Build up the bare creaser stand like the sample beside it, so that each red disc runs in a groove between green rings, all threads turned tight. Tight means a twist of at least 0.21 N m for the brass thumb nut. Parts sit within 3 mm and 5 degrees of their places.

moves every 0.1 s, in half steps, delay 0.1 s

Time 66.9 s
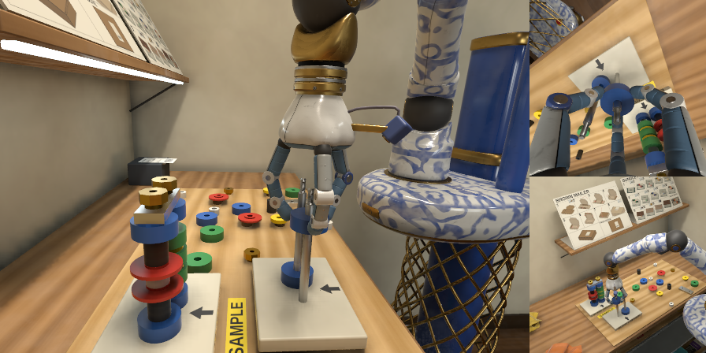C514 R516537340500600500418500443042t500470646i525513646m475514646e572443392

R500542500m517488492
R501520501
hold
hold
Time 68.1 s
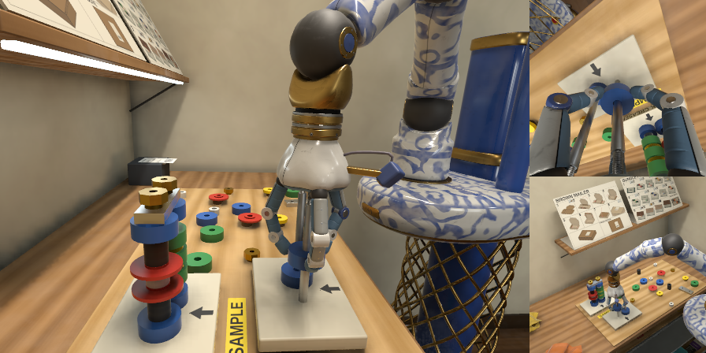C514 R516547341500600500418500443042t500470646i526514646m475514646e570446389

R500498500t500498500i501500500m499501500
Rt500498500i501500500m499500500
Rt500498500i502501500m498501500
Ri502502500m497502500
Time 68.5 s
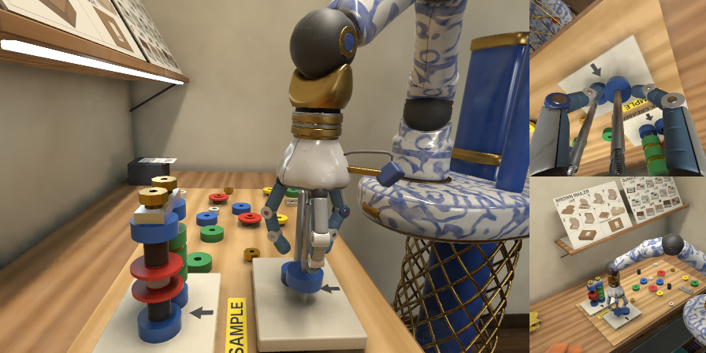C514 R516547341500600500418500443047t500468646i527515646m473515646e570446389

Rt500498500i503502500
Ri502502500m498502500
hold
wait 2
R501480501t500498500i501501500m498501500
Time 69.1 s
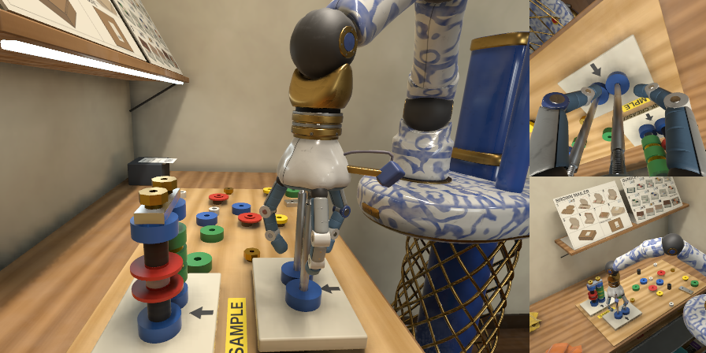C514 R516547340500600500418500443053t500465646i530517646m470517646e570446389

R501458501t500502500i498499500m502499500
R499432501t500508500i493496500m507496500
R499412501t500501500i498499500m502499500
R501400504501498499500t500506499i491495498m509495498
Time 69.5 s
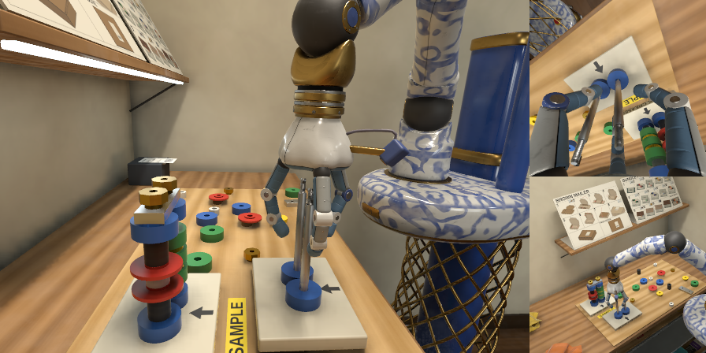C514 R516539341500600499418499443049t500468646i529516646m471516646e571443392

R504398510501494499500t500503500i497499500m502499500
R510418533500490500500i497498501m503498501
R518444558500488500500t500503501i499499501m501499501
R525480582501486499500t500504499i494496498m506496498
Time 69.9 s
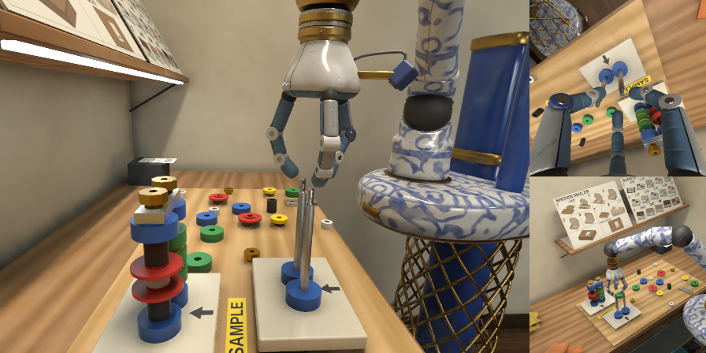C514 R517519344500600499420500440039t500472646i523514646m476514646e574436399

R528512593503484500500t500501500i499500500m501499500
R528534596503484500500t500503499i495498498m505498498
R529544595501484499500t500499501i502501501m498501501
R527550589501482499500i502501501
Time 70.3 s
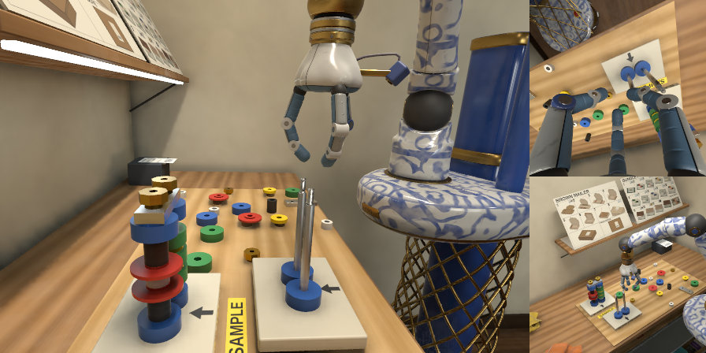C514 R523519362499600500427499431032t500475646i520512646m479512646e580427412

R525552588501482499500
R527554589500484500500
R527554589500484500500
R525552588503484500500
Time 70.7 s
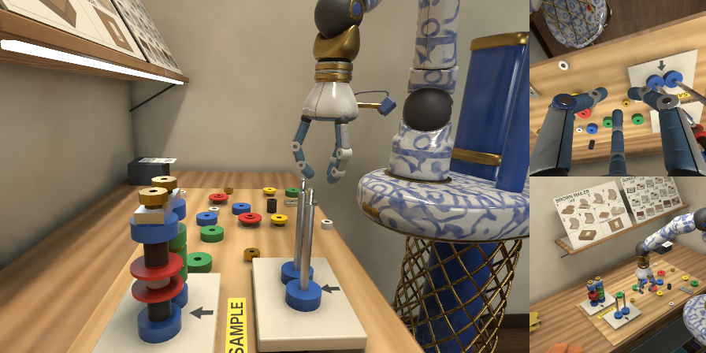C514 R528531382500600499437499423034t500474647i522513647m478512646e583423422

R527552589503484500500
R527550589501484499500
R527552589500484500500
R524554581500484500500
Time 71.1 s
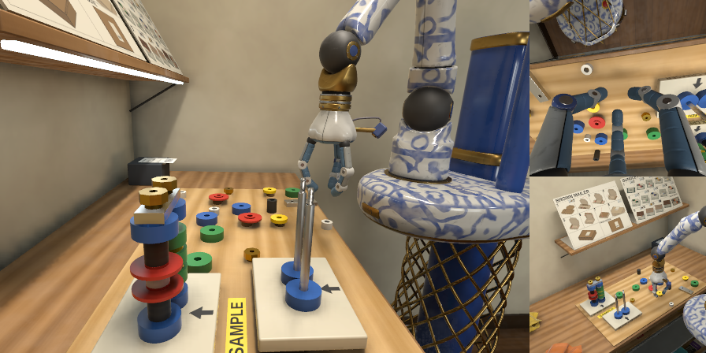C514 R534542401500600500447500415035t500474647i522513647m478512646e584421428

R522554568503486500500
R514550545503490500500e475510480
R507542521
R501528507500498500500
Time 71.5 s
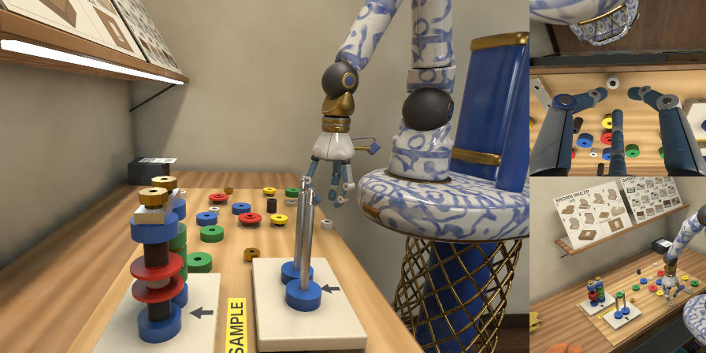C514 R538553415500600500456500410035t500474647i522513647m478512646e580422428

R500514503
R500504500
hold
hold
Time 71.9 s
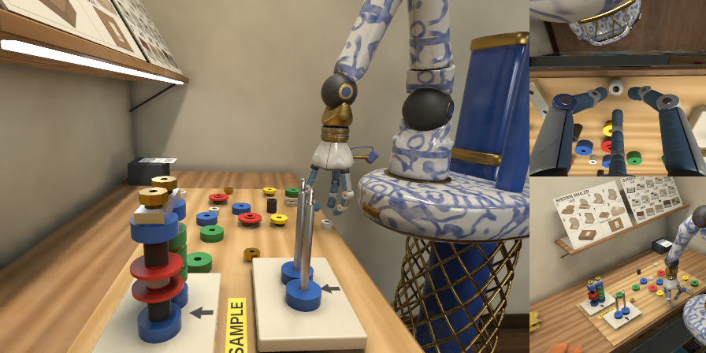C514 R539557416500600500456500410035t500474647i522513647m478512646e577423426

hold
R501510504
R503522506
R503534506
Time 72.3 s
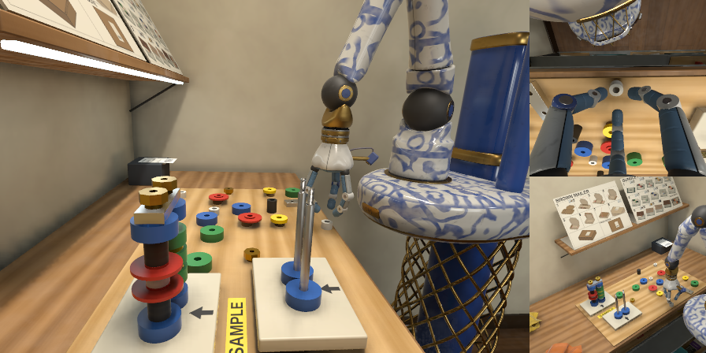C514 R539559416500600500456500410035t500474647i522513647m478512646e576424425

R501540504t500503500i498499500m502499500
R500534503t500504498i495497498m505498498
R500524500t500502500i498499500m502500500
Rt500504499i495497498m505498498
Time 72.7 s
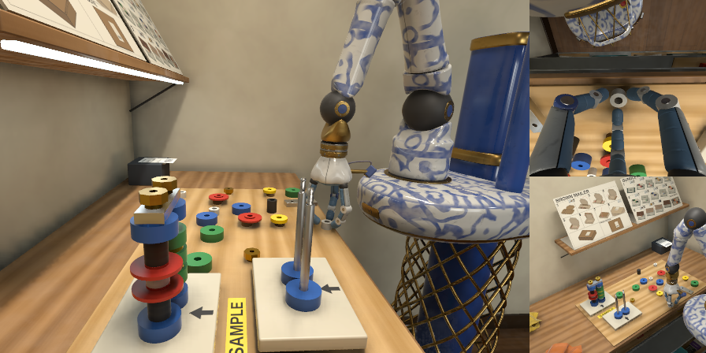C514 R539566417500600500456500410029t500477646i519511646m480511646e568427422

R500502500t500508497i490494495m510494496
Rt500499501i501501501m499500501
Rt500498501i502502502
Rt500504499i495497499m505498499
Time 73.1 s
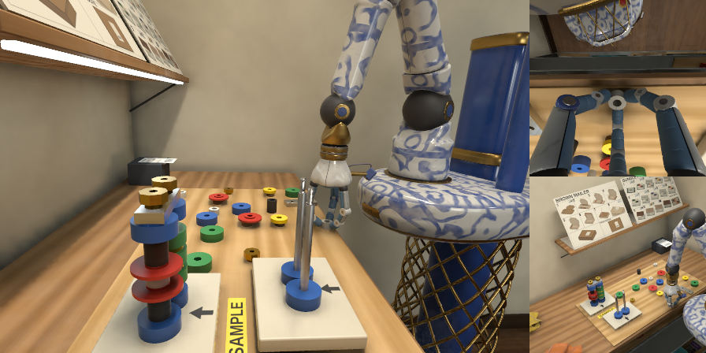C514 R539567417500600500456500410024t500479646i517510645m483510645e567428422

Rt500512495i485491493m514492493
Rt500516493i481489489m519489489
Rm517490490
hold
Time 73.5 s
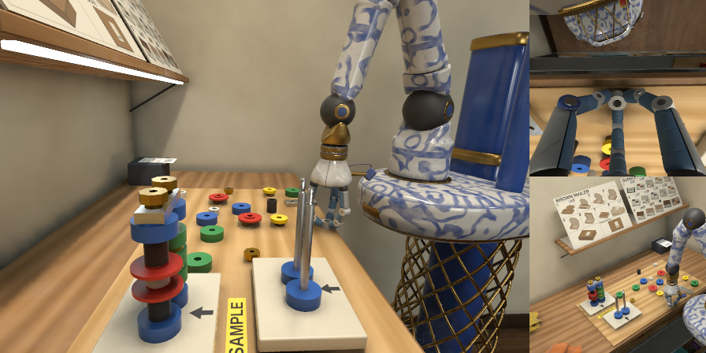C514 R539567417500600500456500410020t500482645i515509645m484509645e567428422

hold
hold
R500480500
R500456497
R494432483500494500500
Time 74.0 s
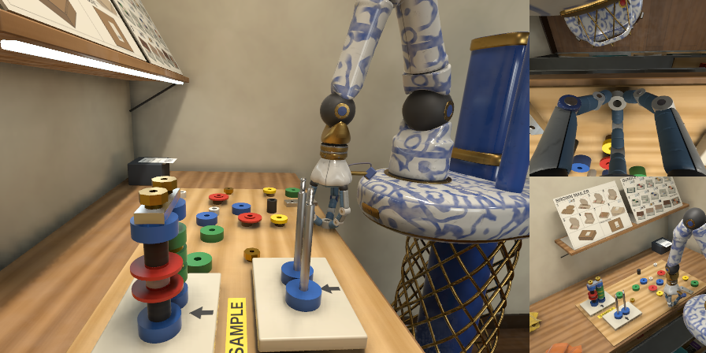C514 R539566417500600500456500410019t500482645i514509645m484509645e568427423

R487420465500488500500
R478420443501482499500
R472426426501480499500
R466430415500480500500
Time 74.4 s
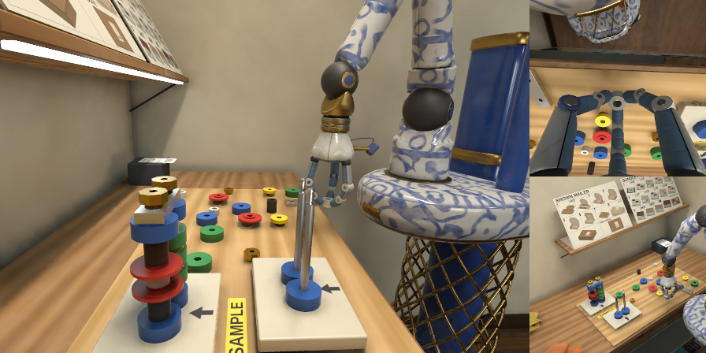C514 R537550410500600500463500407019t500482645i514509645m484509645e581422428

R466432412500480500500
R468432414500478500500
R468432414500478500500
R469430415500480500500
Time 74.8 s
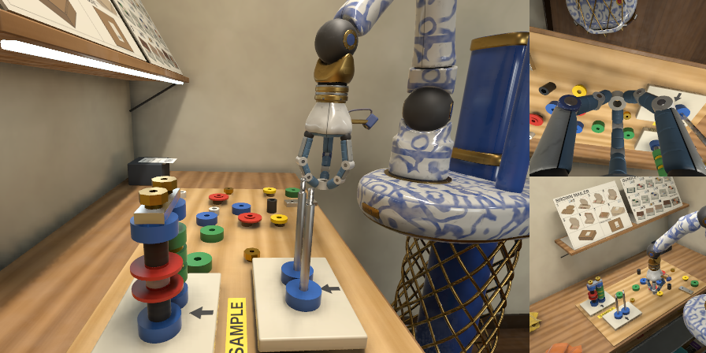C514 R530535392500600500478500402019t500482645i514509645m484509645e583422426

R469428415500480500500
R466432412497478500500
R465444408497478500500e479522450
R464464404500480500500
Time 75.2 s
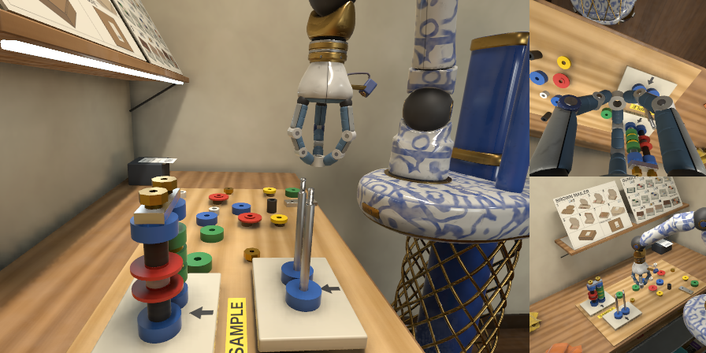C514 R523520374500600500493500400019t500482645i514509645m484509645e581424420

R466486407500480500500
R472506426499486501500
R482518450497490500500i485490491m517492491
R493518476
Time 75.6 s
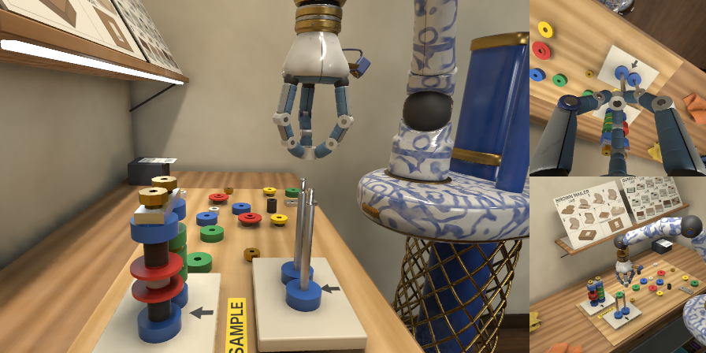C514 R516516356500600501506501400019t500482645i514509645m484509645e575431408

R497514492
hold
hold
hold
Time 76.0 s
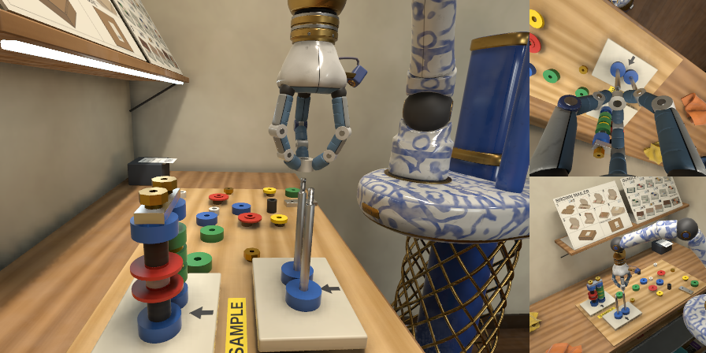C514 R515519353500600500508500400019t500482645i515509645m485509645e573433405

R499514501
R499530501
R500538500
R501540501
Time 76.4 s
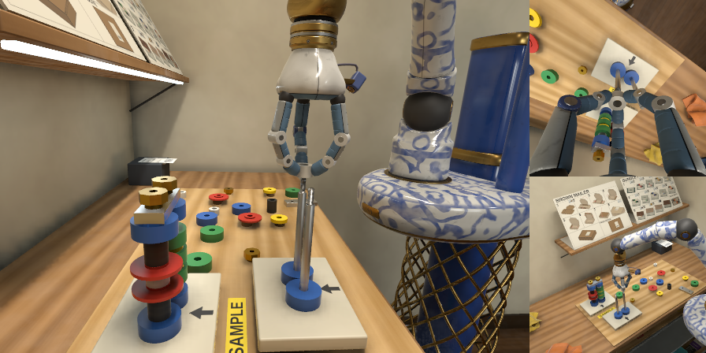C514 R515522353500600500508500400019t500482645i515509645m485509645e572433405

R501548501
R499560501
R497572500
R500580500
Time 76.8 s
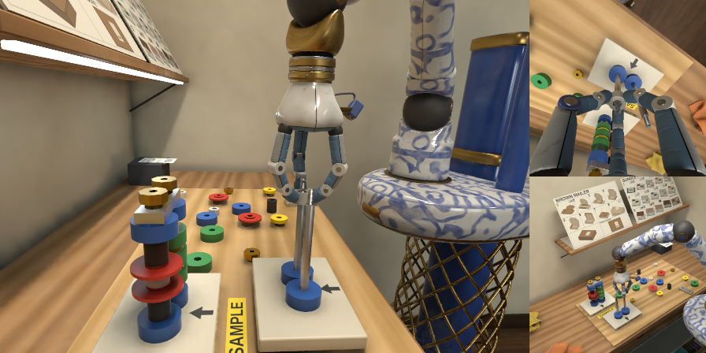C514 R515533353500600500508500400019t500482645i515509645m485509645e570436402

R500566500i484490490m515490491
R500542500
R501520501
hold
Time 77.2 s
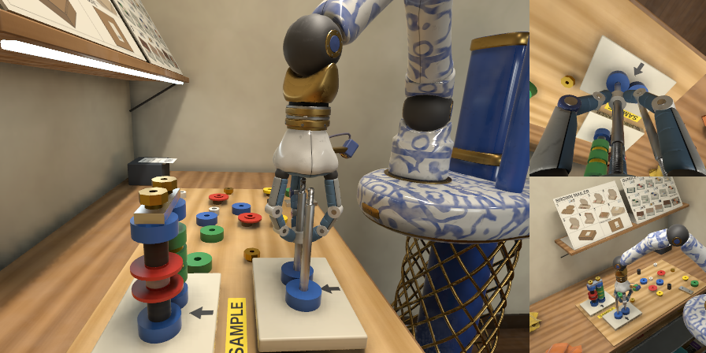C514 R515546353500600500508500400019t500482645i515509645m484509645e567440398

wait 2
Rt500507497i492495496m508495496
Rt500499500i499500500m501500500
R500498500i501500500m499500500
Rt500499500i501500500m499501500
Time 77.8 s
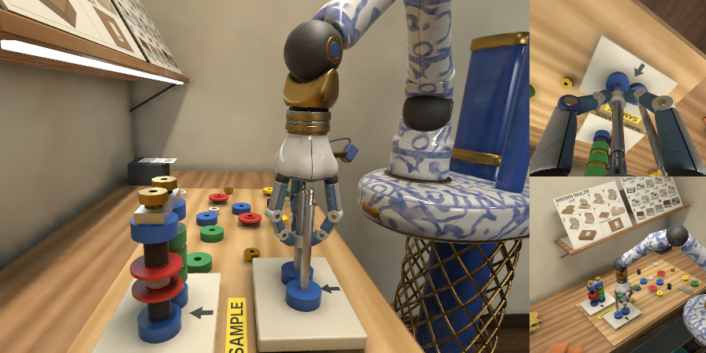C514 R515547353500600500508500400021t500481645i515509645m484509645e567440398

Rt500498500i502501500m499501500
Rt500498500m498501500
hold
Rt500499500i502501500
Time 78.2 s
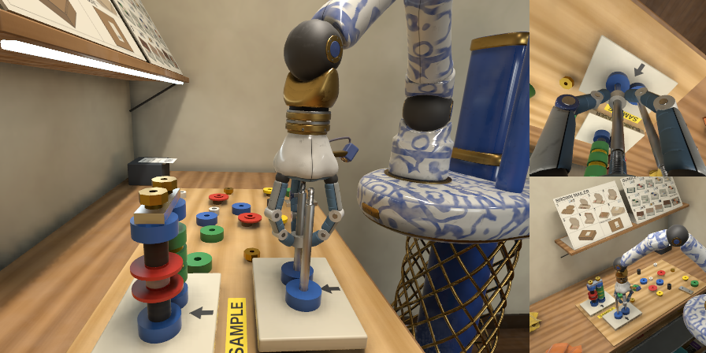C514 R515547353500600500508500400026t500479646i517510646m482511646e567440398

Rt500498500i503502500m498501500
Rt500497501i503502501m498501501
Rm498501501
Ri502501501
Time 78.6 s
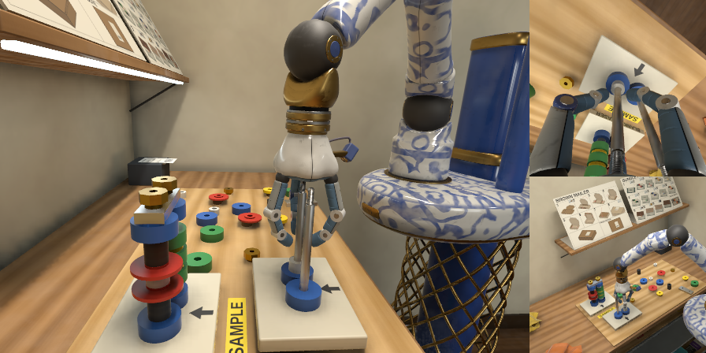C514 R515547353500600500508500400031t500476646i520512646m480512646e567440398

hold
Rm499501500
hold
R500490500
R499474501
R500448500e518484510
R500422500
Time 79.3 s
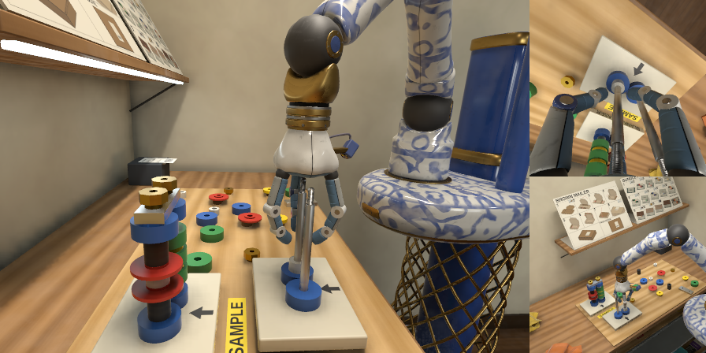C514 R515545353500600500508500400034t500475647i522513647m478513646e567439399

R501406501
R500400506500504500500
R500408520500508500500
R501422544501510499500
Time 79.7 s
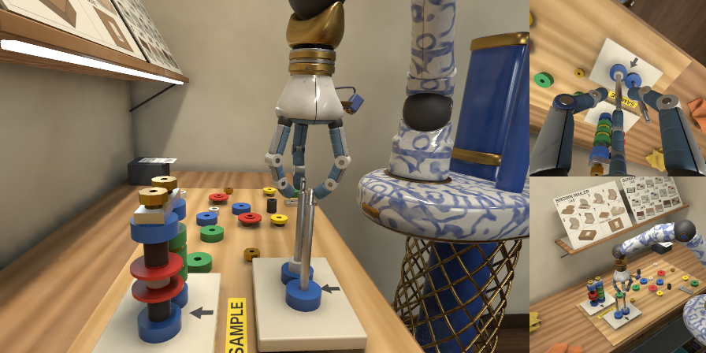C514 R515526354500600499507499400034t500475647i522513647m478513646e572434404

R498452572501512499500
R495484592501514499500
R495512600501514499500
R495530598500514500500
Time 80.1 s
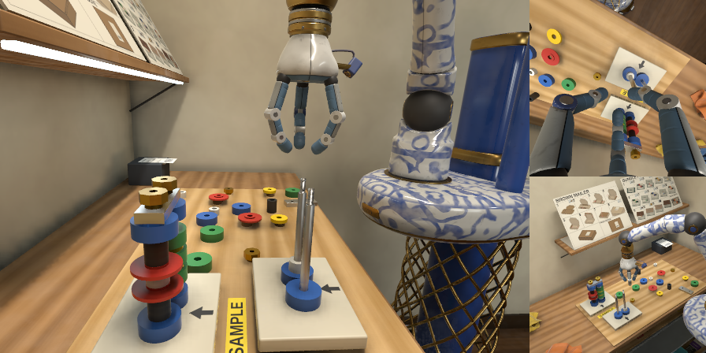C514 R515515367500600500498500400034t500475647i522513647m478513646e576427415

R493540598500514500500
R491546596503514500500
R490548592503516500500
R490550592500516500500
